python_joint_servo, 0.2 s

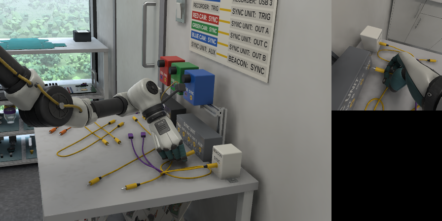R joints 31 16 53 -25 -90 142, 487 -516 8, 35 -28 -90, -76 -64 -10, 0, tips 16 38 106, 19 52 109, 6 45 62, -10 43 56, -22 42 51. Torso joints 378. Base. Camera -469 -888 494, 87 39 -31, 42 -91 3
arm.servo_j([0.546, 0.288, 0.922, -0.430, -1.563, 2.484])
arm.gripper.move(0.000)
arm.move_thumb(0.016, 0.038, 0.106)
arm.move_index(0.019, 0.052, 0.109)
arm.move_middle(0.006, 0.045, 0.062)
arm.move_ring(-0.010, 0.043, 0.056)
arm.move_little(-0.022, 0.042, 0.051)
torso.move(0.378)
base.move(0.000, 0.000, 0.000)

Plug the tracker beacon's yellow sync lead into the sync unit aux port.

arm.servo_j([0.550, 0.289, 0.911, -0.432, -1.544, 2.483])
arm.move_thumb(0.018, 0.045, 0.103)
arm.move_index(0.021, 0.045, 0.104)
arm.move_middle(0.006, 0.045, 0.063)
arm.move_little(-0.021, 0.041, 0.052)
